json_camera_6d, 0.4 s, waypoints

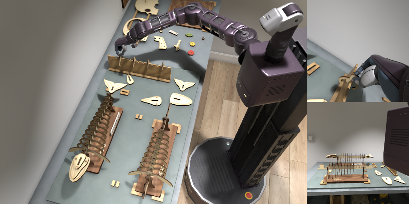R -177 -254 1586, -14 68 72, -95 -30 10, 0, tips 12 32 105, 14 47 105, 6 36 62, -9 34 56, -18 33 50. Base. Camera 1289, 0 -58 -81
{"arm": {"position": [-0.177, -0.254, 1.586], "rotation": [-0.284, 0.667, -0.689, -0.948, -0.301, 0.099], "gripper": 0.000, "thumb": [0.012, 0.032, 0.105], "index": [0.014, 0.047, 0.105], "middle": [0.006, 0.036, 0.062], "ring": [-0.009, 0.034, 0.056], "little": [-0.018, 0.033, 0.050]}, "base": [0.000, 0.000, 0.000]}

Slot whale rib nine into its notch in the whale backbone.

{"arm": {"position": [-0.177, -0.261, 1.576], "rotation": [-0.284, 0.667, -0.689, -0.948, -0.301, 0.100], "gripper": 0.000, "thumb": [0.014, 0.043, 0.100], "index": [0.015, 0.035, 0.101], "middle": [0.006, 0.036, 0.059], "ring": [-0.009, 0.034, 0.054], "little": [-0.018, 0.033, 0.048]}, "base": [0.000, 0.000, 0.000]}
